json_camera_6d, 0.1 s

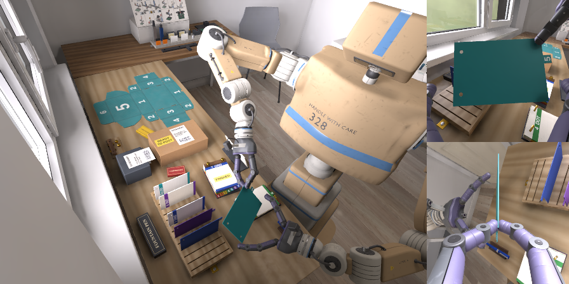R 103 136 803, 3 100 -6, -62 7 78, 0, tips 0 -6 144, 0 6 145. L 123 240 776, -83 -30 47, 53 -69 49, 126, tips 0 90 135, 0 -90 136. Base. Camera 914, 7 -69 -72
{"right": {"position": [0.103, 0.136, 0.803], "rotation": [-0.782, -0.021, -0.624, -0.623, 0.067, 0.779], "gripper": 0.000, "thumb": [0.000, -0.006, 0.144], "index": [0.000, 0.006, 0.145]}, "left": {"position": [0.123, 0.240, 0.776], "rotation": [-0.179, -0.658, -0.731, 0.531, -0.690, 0.491], "gripper": 0.126, "thumb": [0.000, 0.090, 0.135], "index": [0.000, -0.090, 0.136]}, "base": [0.000, 0.000, 0.000]}

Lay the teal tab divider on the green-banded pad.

{"right": {"position": [0.103, 0.135, 0.803], "rotation": [-0.782, -0.021, -0.623, -0.623, 0.067, 0.779], "gripper": 0.000, "thumb": [0.000, 0.019, 0.128], "index": [0.000, -0.031, 0.118]}, "left": {"position": [0.120, 0.239, 0.777], "rotation": [-0.185, -0.655, -0.732, 0.531, -0.694, 0.487], "gripper": 0.126, "thumb": [0.000, 0.091, 0.135], "index": [0.000, -0.090, 0.137]}, "base": [0.000, 0.000, 0.000]}
